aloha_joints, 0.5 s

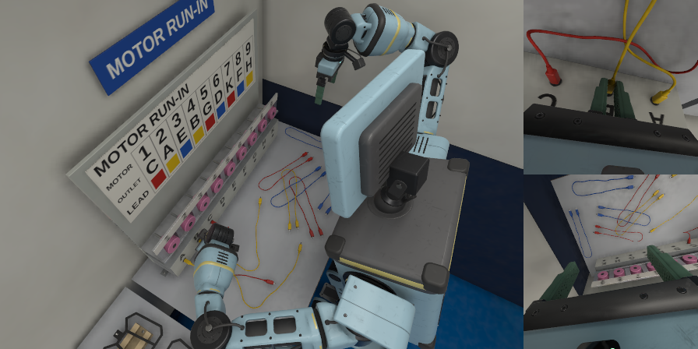R joints 9 134 44 98 137 -102 36, 380 -318 1293, 0 0 -100, 0 100 0, 110. L joints 105 40 -104 100 -128 61 -106, 586 198 859, 49 0 -87, 0 100 0, 12. Torso joints 443. Base. Camera 192 444 1910, 28 -49 -83, -87 -48 -1
[1.832, 0.694, -1.813, 1.742, -2.241, 1.072, -1.854, 0.11, 0.155, 2.341, 0.761, 1.713, 2.391, -1.785, 0.632, 1.00, 0.443, 0.000, 0.000, 0.000]

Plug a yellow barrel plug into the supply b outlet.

[1.830, 0.680, -1.809, 1.711, -2.224, 1.065, -1.877, 0.00, 0.148, 2.344, 0.761, 1.707, 2.389, -1.784, 0.629, 1.00, 0.443, 0.000, 0.000, 0.000]
